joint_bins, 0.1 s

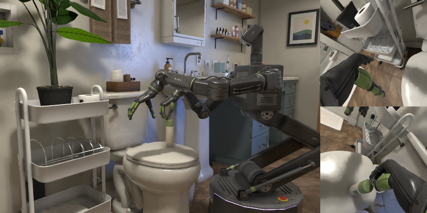R joints 40 18 -31 111 25 -98 25, 510 -101 639, 2 1 -100, 96 26 2, 0, tips 16 46 121, 21 54 125, 4 53 125, -12 50 122, -28 52 109. L joints 82 26 -73 73 50 -77 52, 656 152 688, -1 0 -100, -99 -11 1, 96, tips 15 12 123, 21 -106 124, 4 -106 125, -13 -107 122, -28 -104 102. Torso joints 116. Camera 645 1458 903, -6 -99 -12, -100 6 0

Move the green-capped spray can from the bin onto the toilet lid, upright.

128 128 128 128 128 128 128 0 128 128 128 128 128 128 128 128 128 128 128 128 128 128 128 128 128 128 128 128 128 128 255 128 128 128 128 128 128 128 128 128 128 128 128 128 128 128 128
